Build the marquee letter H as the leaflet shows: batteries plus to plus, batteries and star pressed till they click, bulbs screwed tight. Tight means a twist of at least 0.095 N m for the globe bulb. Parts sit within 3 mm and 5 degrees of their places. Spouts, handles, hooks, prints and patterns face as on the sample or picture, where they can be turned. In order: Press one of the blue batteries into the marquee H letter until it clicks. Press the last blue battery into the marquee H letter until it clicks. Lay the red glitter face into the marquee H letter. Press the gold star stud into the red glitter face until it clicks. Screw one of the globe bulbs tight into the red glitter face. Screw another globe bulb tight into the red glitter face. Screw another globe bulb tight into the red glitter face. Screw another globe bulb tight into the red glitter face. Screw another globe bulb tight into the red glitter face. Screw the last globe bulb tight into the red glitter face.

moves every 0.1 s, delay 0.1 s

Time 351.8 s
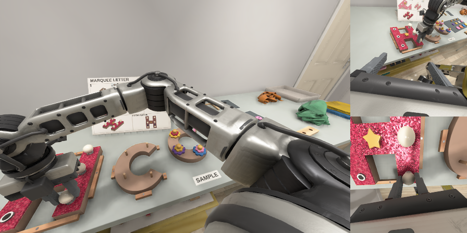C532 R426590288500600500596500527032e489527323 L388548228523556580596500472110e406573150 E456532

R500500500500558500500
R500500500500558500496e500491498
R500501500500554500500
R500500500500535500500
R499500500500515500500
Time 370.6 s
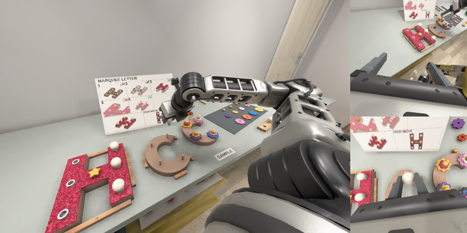C532 R488569352464580549582502558031e582533327 L388549228523556580596500472110e406574150 E456532

R449501478501488502500
R449501478501488503500
R448503478501488503500
R448503479502487503500
R448503479502487503500e455492509
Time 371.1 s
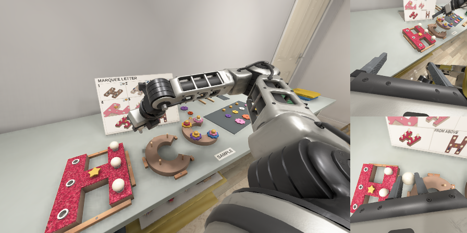C532 R458570339450577540565503576031e555523339 L388548228523556580596500472110e406573150 E456532

R448504480502487503500e455493506
R448505481503488504500e455498504
R448505482503488504500e455501501
R447505483503488504500e457502499
R447505484503488504500e457504496
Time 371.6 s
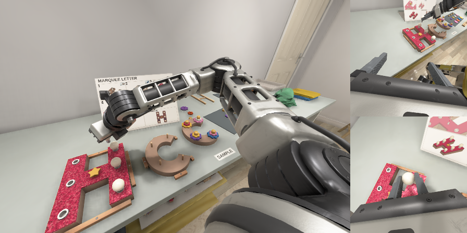C532 R433573329438572531548503588031e535521340 L388548228523556580596500472110e406573150 E456532

R449505485503488504500e459507494
R454504487503490504500e464508493
R462504490503492503500e471506493
R472503493502493503500e479504494
R480502496501495502500e487504496
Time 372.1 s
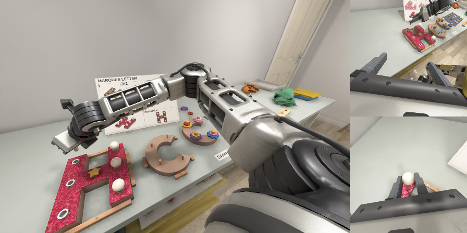C532 R407576321429567522530501596031e512524337 L388549228523556580596500472110e406574150 E456532

R487501498501497501500
R492500498501498501500
R495500499
R497500499
hold
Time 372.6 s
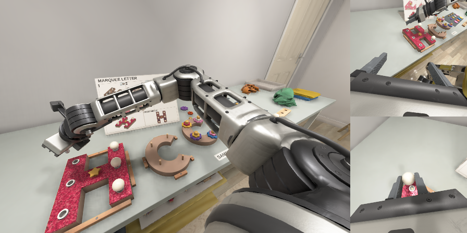C532 R403576320427566520526500596031e509525336 L388548228523556580596500472110e406573150 E456532

hold
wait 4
R502505500
R504510499
R506516498
R507518497
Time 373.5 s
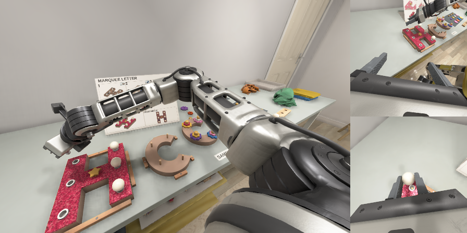C532 R404578320427566520526500596031e509526336 L388548228523556580596500472110e406573150 E456532

R506516498
R504510499
R502505499
R501502500
R500503500
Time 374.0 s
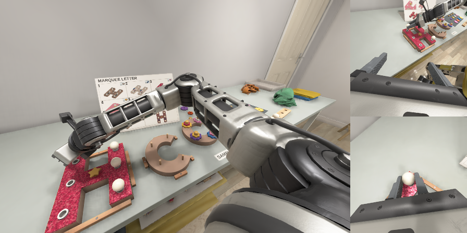C532 R406584319427565520526500596031e510531337 L388548228523556580596500472110e406573150 E456532

R500505500
R500506500
R500506500e498499499
R500505500e498498499
R500503500500500500497e500500500
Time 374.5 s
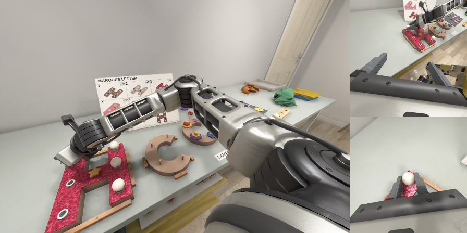C532 R406587319427566520526500596031e510531337 L388548228523556580596500472110e406573150 E456532

Re500501500
hold
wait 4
R500501501500500500512
hold
hold
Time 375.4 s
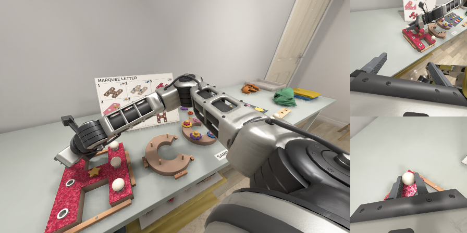C532 R406587319427565520526500597043e510531337 L388548228523556580596500472110e406573150 E456532

hold
R500500499499499498500
R500500499499498495500
R500500500499495490500
R500499500498493486500
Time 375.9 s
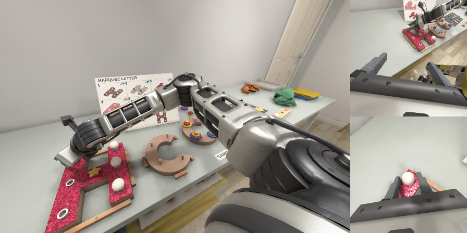C532 R406587319430569518524500597043e508528336 L388548228523556580596500472110e406573150 E456532

R500499499497492484500
R501499499497492483500
R502500499498491483500
R502499499498491483500
R501500499499491483500
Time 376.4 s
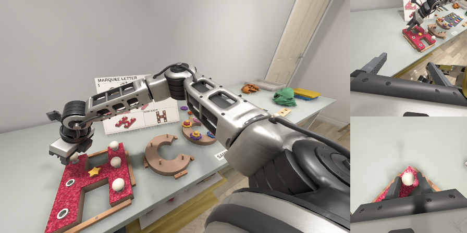C532 R407587319452588506509498600043e501523331 L388548228523556580596500472110e406573150 E456532

R501501499499491483500
R501501499500492483500
R501501499501492483500
R501501499501492483500
R501501500501492484500
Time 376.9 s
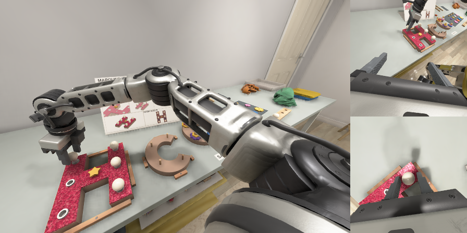C532 R407587319481598500493499600043e488525322 L388548228523556580596500472110e406573150 E456532

R501500500501493487500
R501500500501495491500
R500500501500497495500
R500500501500499497500
hold
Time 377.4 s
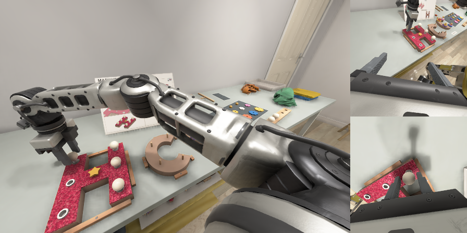C532 R408587319499600499483501599043e480527314 L388548228523556580596500472110e406573150 E456532

hold
R500500500500500500486
hold
hold
hold
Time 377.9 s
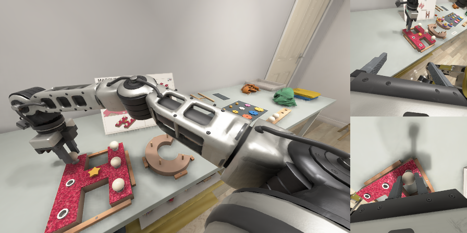C532 R408587319500600500483501599031e479527314 L388548228523556580596500472110e406573150 E456532

R500500500500503500500
R500500500501520500500
R500500500501539500500
R500500500500548500500
R500500500500549500500
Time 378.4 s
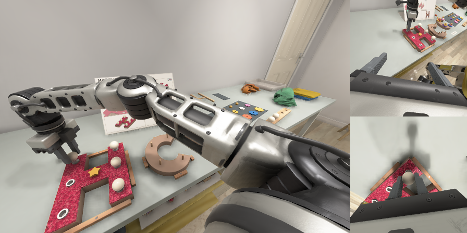C532 R408587319500600500521500598031e479527313 L388548228523556580596500472110e406573150 E456532

R500500500500550500500
R500500500500550500500
R500500500500550500500
R500500500501550500500
R500500500500549500500
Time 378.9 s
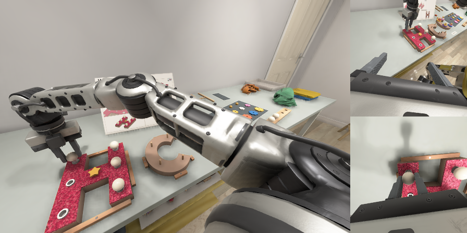C532 R408587319500600500590500543031e479526313 L388548228523556580596500472110e406573150 E456532

R500500500500549500500
R500500501500550499500
R500500501500550499500e498495496
R500500500500550500500
R500500500500546500500
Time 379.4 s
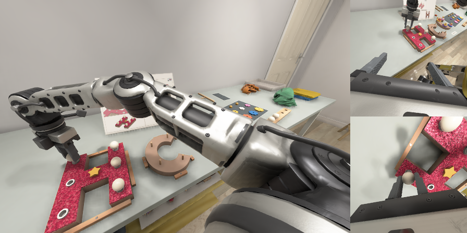C532 R407588319500600499593500464031e479525312 L388548228523556580596500472110e406573150 E456532

R500500500500529500500
R501500500500511499500
hold
R501500500500500500500
hold
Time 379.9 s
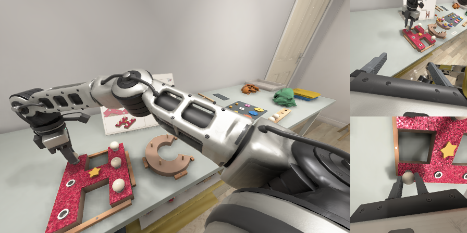C532 R407588319500600499569499427031e479524312 L388549228523556580596500472110e406574150 E456532

hold
R500500500500500499510
hold
R500500500500496500500
R500501500500477500500
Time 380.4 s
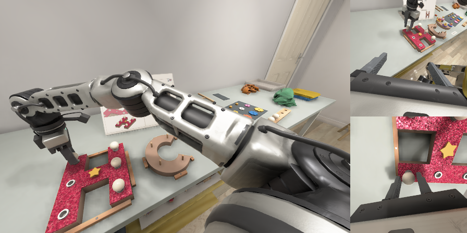C532 R407588319501600499569499428041e478524312 L388549228523556580596500472110e406574150 E456532

R500500500500457500500
R500500500500447500500
R500500500500445501500
R500500500500444500500
R500500500500444500500
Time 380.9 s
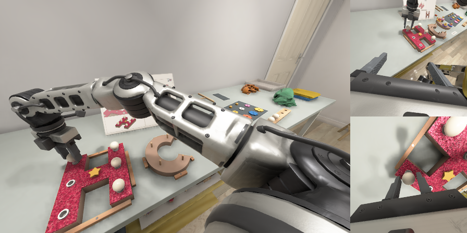C532 R407588319500600500600500501041e479526313 L388549228523556580596500472110e406574150 E456532

R500500500500445500500
R500500501500445500500
R500500500500444500500
R500500500500444500500
R500500500500445500500
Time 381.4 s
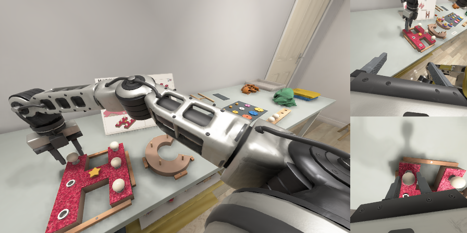C532 R407588319500600500560500580041e479527313 L388549228523556580596500472110e406574150 E456532

R500500500499445500500
R500500500499444500500
R500500500500444500500
R500501499500445500500
R500500500500445500500
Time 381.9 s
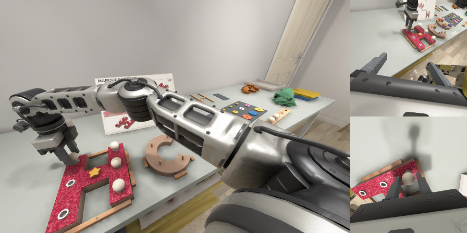C532 R407588319500600500454500589041e479529314 L388549228523556580596500472110e406574150 E456532

R500500500500444500500
R500500500500444500500
R500500500500445500500
R500500500499445500500
R500500500499444500500
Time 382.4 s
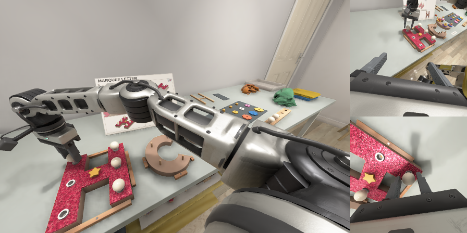C532 R407588319500600500400500507041e479530314 L388549228523556580596500472110e406574150 E456532

R500500500500444500500
R500500500500445500500
R500500500500445500500
R500500500500444500500
R500500500500448500500
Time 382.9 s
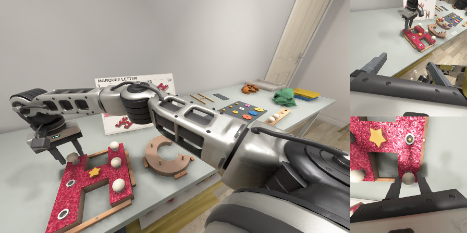C532 R407588319500600500442500419041e479531314 L388549228523556580596500472110e406574150 E456532

R500500500500467500500
hold
R500500500500498500500
R500500500500500500488
hold
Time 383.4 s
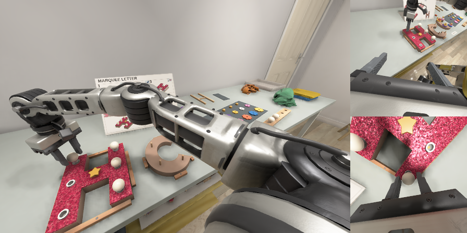C532 R407588319500600500478500402041e479532314 L388549228523556580596500472110e406574150 E456532

hold
hold
R500500500500504500500
R500500500500523500500e501497500
R500500500500543500500
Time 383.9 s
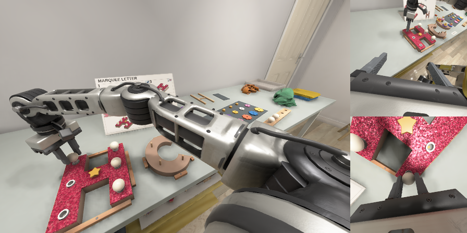C532 R407588319500600500472500404031e479531314 L388549228523556580596500472110e406574150 E456532

R500500500500553500500
R500500500500555500500
R500500500500556500500
R500500500500556500500
R500500500500556500500
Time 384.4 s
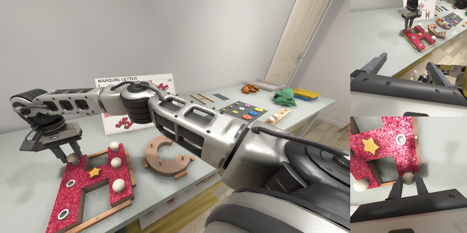C532 R407589319500600500405500469031e480531314 L388549228523556580596500472110e406574150 E456532

R500500500500556500500
R500500500500555500500e500495499
R500500500500555500500
R500500500500556499500
R500500500500556500500
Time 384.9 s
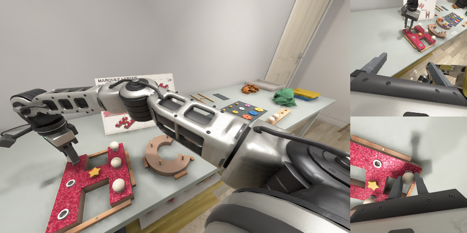C532 R407588319500600500418500557031e480529314 L388548228523556580596500472110e406574150 E456532

R500500500500555500500
R500500500500555500500
R500500500500556499500
R500500500500556500500
R500500500500556500500
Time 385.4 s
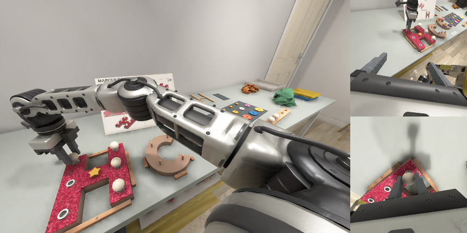C532 R407588319500600500515500599031e479528313 L388548228523556580596500472110e406574150 E456532

R500500500500556500500
R500500499500555500500
R500500499500555500500
R500500500500556500500
R500500500500556500500e499495498
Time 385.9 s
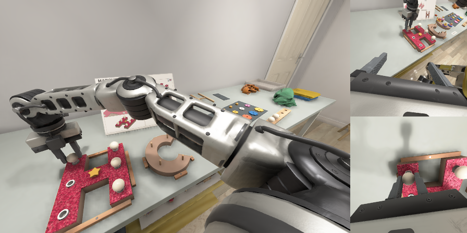C532 R407589319500600500592500539031e479527313 L388548228523556580596500472110e406574150 E456532

R500500500500555500500
R500500500500555500500
R500500500500556500500
R500500500500552500500
R500500500500533500500
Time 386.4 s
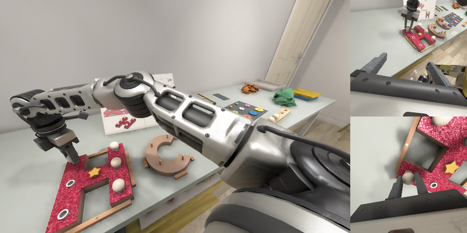C532 R407589319500600500582500442031e479525312 L388549228523556580596500472110e406574150 E456532

hold
R500500500500502500500
hold
hold
R500500500500500500509
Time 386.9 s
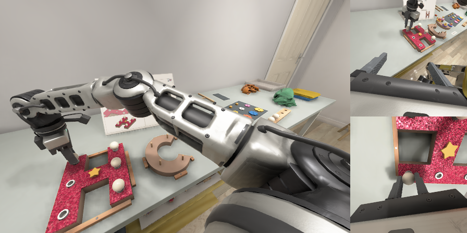C532 R407589319500600500569500427031e479525312 L388549228523556580596500472110e406574150 E456532

hold
hold
hold
R500500500500496500500
R500500500500477500500
R500500500500457500500
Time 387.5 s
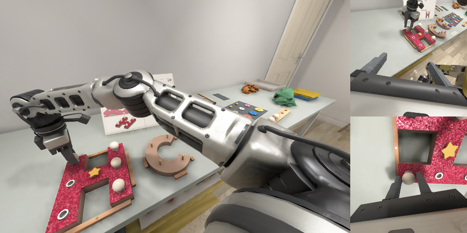C532 R407589319500600500573500431040e479525312 L388549228523556580596500472110e406574150 E456532

R500500500500447500500
R500500501500445500500
R501500501500444500500
R501500500500444500500
R500501499500445500500
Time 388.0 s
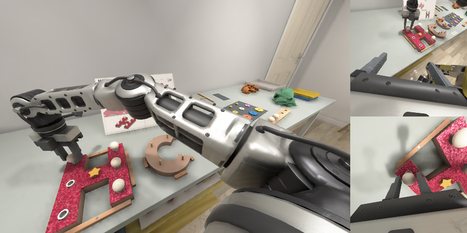C532 R407589319500600500599500511040e479527313 L388549228523556580596500472110e406574150 E456532

R499501500500445500500
R499500500500444500500
R500499500500444500500
R500500500500445500500
R500501500500445500500
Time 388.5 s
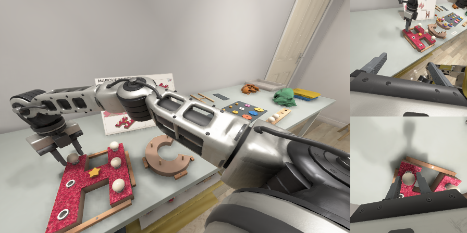C532 R407589319500600500533500594040e479529314 L388549228523556580596500472110e406574150 E456532

R500500500500444500500
R500500500500444500500
R500500500500445500500
R500500500500445500500
R500500500500444500500e501498500
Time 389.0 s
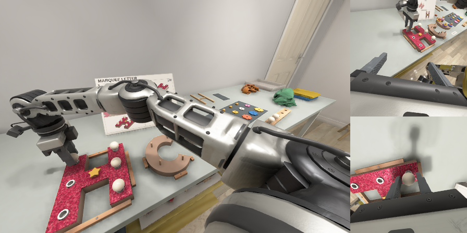C532 R407589319500600500437500578040e479530314 L388549228523556580596500472110e406574150 E456532

R500500500499444500500
R500499500500444500500
R500500500500445500500
R500500500500445500500
R500500500500445500500
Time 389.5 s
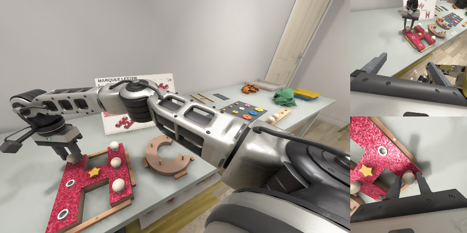C532 R407589319500600500400500497040e479530314 L388548228523556580596500472110e406574150 E456532

R500500500500444500500
R500501500500444500500
R500500500500445500500
R500500500500448500500
R500500500500467500500
